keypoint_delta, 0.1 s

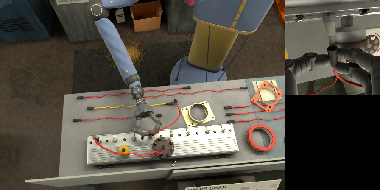R 5 1203 309, 26 -2 -97, 95 -17 26, 7, tips 0 -15 156, 15 15 160, -15 15 160. Base. Camera 1350, -3 91 41, 100 3 0

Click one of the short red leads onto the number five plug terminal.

R500526503508503502494505498t500519488i500480488m500480488 B500500500
